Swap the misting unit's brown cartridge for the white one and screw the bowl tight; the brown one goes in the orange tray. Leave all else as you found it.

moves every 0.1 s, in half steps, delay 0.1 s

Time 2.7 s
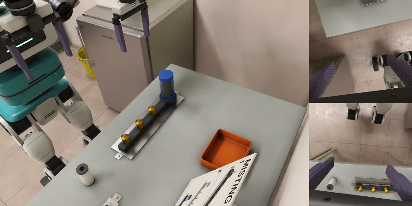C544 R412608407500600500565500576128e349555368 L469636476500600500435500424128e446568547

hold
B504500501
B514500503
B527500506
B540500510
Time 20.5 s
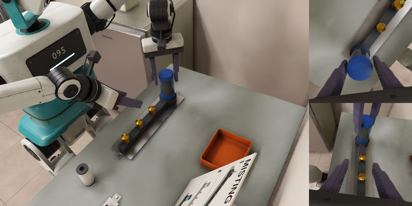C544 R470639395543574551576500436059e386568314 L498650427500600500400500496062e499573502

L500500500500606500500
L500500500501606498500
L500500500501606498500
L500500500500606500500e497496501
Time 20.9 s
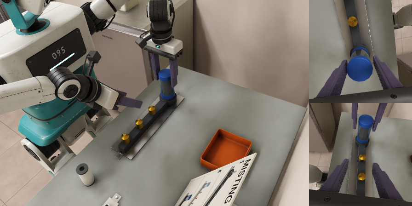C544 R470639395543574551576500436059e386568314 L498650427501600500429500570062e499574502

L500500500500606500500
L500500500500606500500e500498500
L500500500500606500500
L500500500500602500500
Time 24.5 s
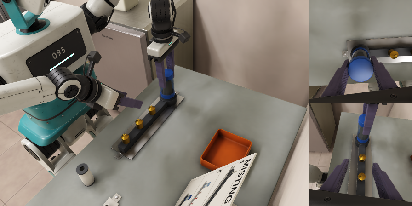C544 R470639395543574551576500436059e386568314 L498650427500600500457500410051e492560499

L494500504500394500500e499500502
L493500501500394500500e499500502
L493500501500394500500e500500500
L493500501500392500500e498498499
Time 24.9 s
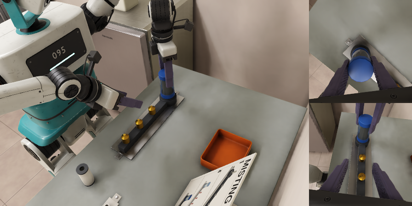C544 R470639395543574551576500436059e386568314 L498650427500600500537500407051e492560499

L494500500500396500500
L494500500500416500500
L494500498500442500511
L494500498500470500500
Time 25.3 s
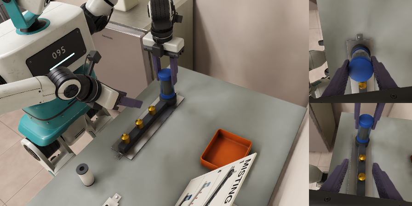C544 R470639395543574551576500436059e386568314 L498650428500600500588500453051e490557498

L494500498500496500500
L494500498500524500500
L498502499500548500500
L500500500500576500500e517526511
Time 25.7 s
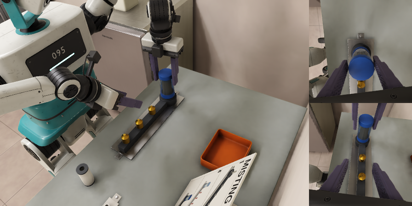C544 R470639395543574551576500436059e386568314 L497649427500600500586500449062e489556498

L500500500500596500500
L500500500500604500500
L500500500500606500500
L500500500500606500500
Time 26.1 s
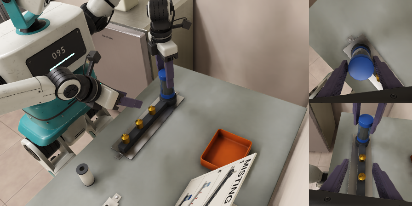C544 R470639395543574551576500436059e386568314 L497649427500600500530500405062e493562500

L500500500500606500500e515526506
L500500500500606500500
L500500500500606500500
L500500500501606498500
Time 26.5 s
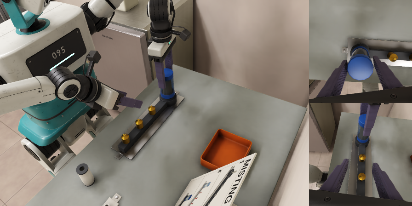C544 R470639395543574551576500436059e386568314 L497650427500600499451499413062e496567501

L500500500501606498500e511520500
L500500500502606501500
L502502501502606501500
L500500500500606500500
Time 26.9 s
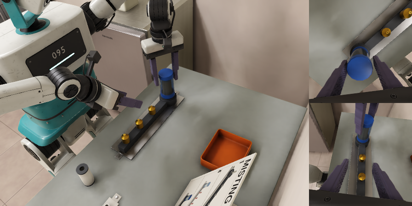C544 R470639395543574551576500436059e386568314 L498649427500600500403500476062e498571502

L500500500500606500500e507520503
L500500500500606500500e504510502
L500500500500606500500
L498500499500606500500
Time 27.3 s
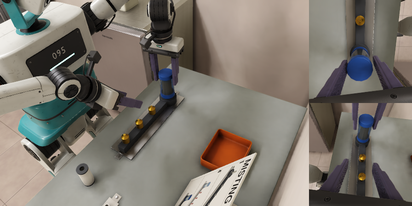C544 R470639395543574551576500436059e386568314 L498650427500600500416500554062e499574502

L500500500500606500500e498496499
L502500501500606500500
L500500500500606500500
L500500500500606500500
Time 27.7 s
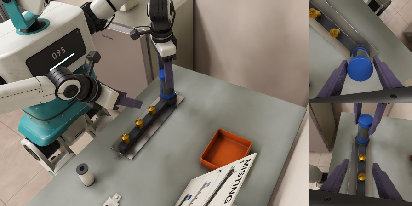C544 R470639395543574551576500436059e386568314 L498649427500600500482500598062e499574502

L500500500500602500500e497492503
L500500500500584500500
L500500500500560500460
L500500500500534500460
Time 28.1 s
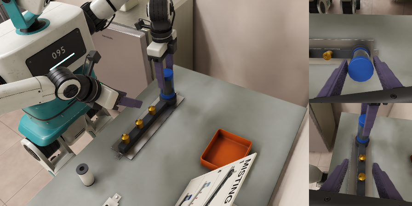C544 R470639395543574551576500436059e386568314 L497650427500600500549500587062e499573502

L500500500500514500460
L500500500500504500500
L500500500500502500490
L500500500500500500490
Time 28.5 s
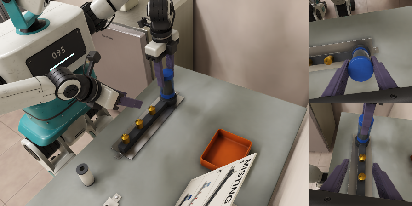C544 R470639395543574551576500436059e386568314 L498649427500600500559500581052e499574502

L500500500500500500490
hold
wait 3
L500500500500476500500
L500500500500450500500
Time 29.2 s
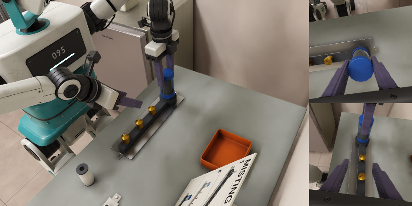C544 R470639395543574551576500436059e386568314 L498649427500600500557500582051e499574502

L500500500500424500500
L500500500498404499500
L500500500498396499500e493488501
L500498500498394499500
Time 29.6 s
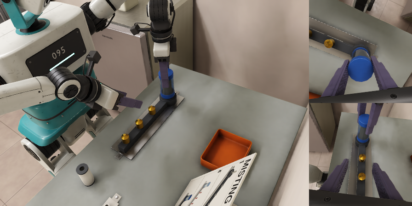C544 R470639395543574551576500436059e386568314 L497649427500600500498500600051e498571502

L499498502500392500500
L501498503500392500500
L501498503498394499500e489484500
L498498504500394500500
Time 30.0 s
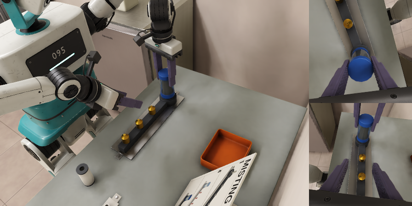C544 R470639395543574551576500436059e386568314 L498649427500600500425500566051e496567501

L498498504500392500500
L498498504501392498500
L498496506501394498500e486478497
L498496506501394498500
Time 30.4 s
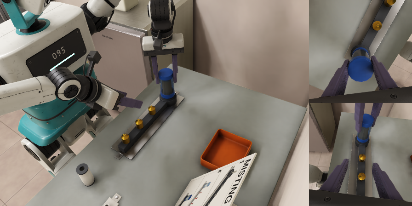C544 R470639395543574551576500436059e386568314 L498649427500600500400500490051e493562499

L496496505501392498500e494490500
L496496505500392500500
L496496505500394500500e497498501
L494496504500394500500e499502502
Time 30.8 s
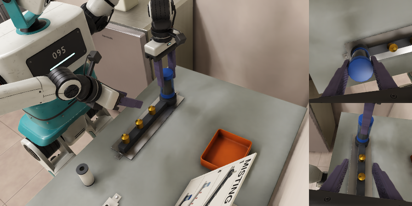C544 R470639395543574551576500436059e386568314 L498649427500600499440500420051e491559499

L494496504500394500500e499502502
L494494504500394500500e497498501
L493494501500394500500e499500502
L493494501500394500500e498498499
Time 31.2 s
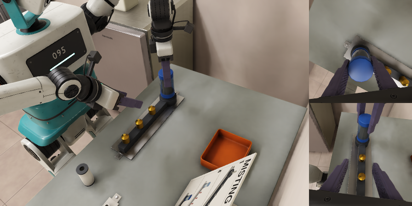C544 R470639395543574551576500436059e386568314 L498649427501600500517500401051e491559499

L493494501500392500500e497498501
L494494500500396500500
L494494500500416500500
L494494500500440500500e491486496
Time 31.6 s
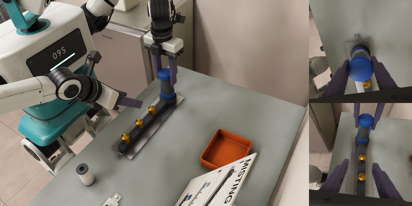C544 R470639395543574551576500436059e386568314 L498649428501600500582500443051e491558499

L494494498500468500500
hold
hold
L498500499500500500500
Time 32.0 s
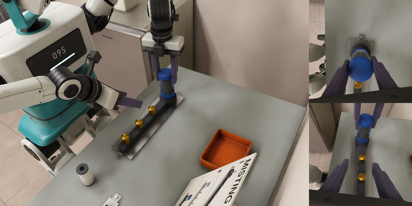C544 R470639395543574551576500436059e386568314 L498649428501600500592500461051e489557498

hold
hold
hold
L500500500500500500500
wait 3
L500500500500500500511
L498496499500502500500
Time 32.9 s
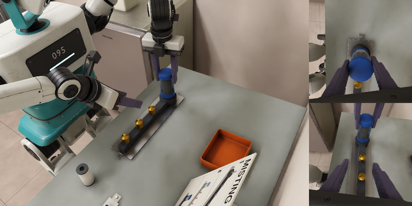C544 R470639395543574551576500436059e386568314 L498649428500600500592500462051e489557498

L496494498500510500500
L496496498500536500500
L500500500500564500500
L500502500500586500500
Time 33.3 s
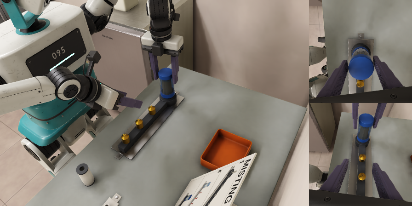C544 R470639395543574551576500436059e386568314 L498648427501600500587500450062e490557498

L500502500500600500500
L500502500500608500500e519530508
L500500500502608501500
L500500500502608501500
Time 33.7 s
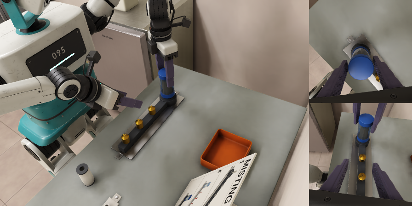C544 R470639395543574551576500436059e386568314 L498648427500600500531499405062e493563500

L500500500500608500500
L500502500500608500500e513526505
L500502500500608500500
L501502498500608500500
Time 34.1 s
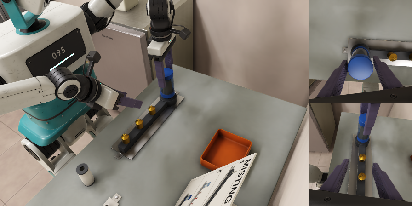C544 R470639395543574551576500436059e386568314 L497649427500600500451500413062e496568501

L500502500500606500500
L500500500500594500500e510518502
L500500500501576498460
L500502500501546498460
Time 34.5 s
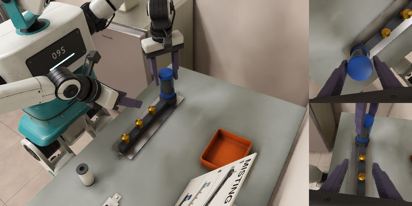C544 R470639395543574551576500436059e386568314 L498649427500600500404500474062e498572502

L500500500500520500460
L500500500499506502460
L497500501499500502490
L497500501499498502490
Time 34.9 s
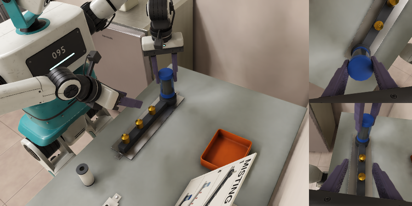C544 R470639395543574551576500436059e386568314 L498649427501600500400501496052e498572502

L498500499499500502490
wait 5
L497500501499466502500
L497498501499430502500
L498498499499408502500e494490498
